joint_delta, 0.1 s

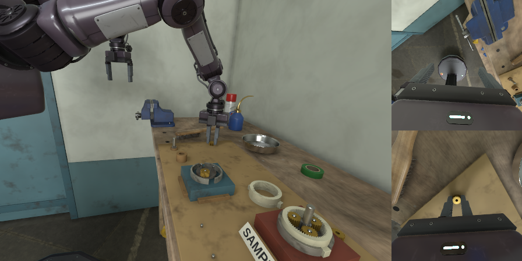R joints -42 121 12 84 -57 25 106, 457 -525 30, -1 0 -100, 1 -100 0, 19. L joints 131 -3 -117 71 -78 48 159, 511 -34 240, 0 0 -100, 0 -100 0, 110. Torso joints 715. Base. Camera -196 -670 291, 90 30 -31, 33 -94 6

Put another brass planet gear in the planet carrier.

R513498495505493500497481 L500501500501500500500500 B500500500
